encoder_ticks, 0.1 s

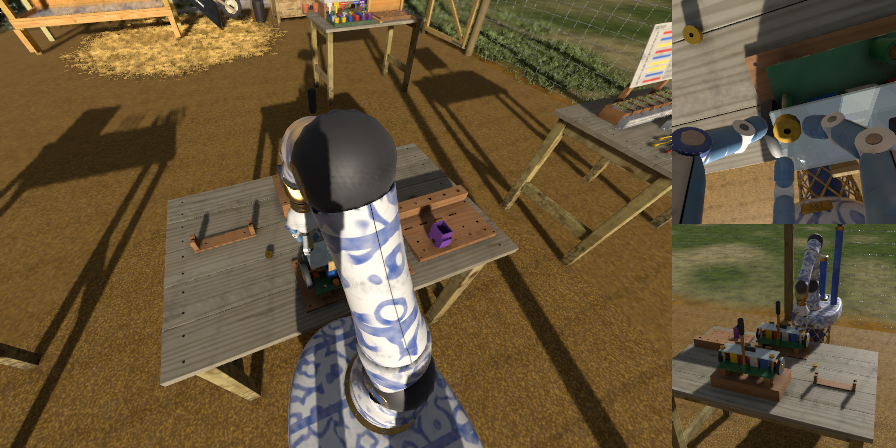R joints -24 19 -22 117 10 45 131, 450 40 181, 1 1 -100, -71 -70 -1, 36, tips 0 -24 146, 22 13 146, -24 14 146. Torso joints 585. Base. Camera 11 123 785, 60 -23 -77, -36 -93 0
1774,2261,1802,3384,2167,2563,3543,36,0,-24,146,22,13,146,-24,14,146,585,0,0,2048

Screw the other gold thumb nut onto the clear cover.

1796,2264,1845,3354,2148,2585,3380,40,0,-28,146,24,14,146,-24,14,146,585,0,0,2048
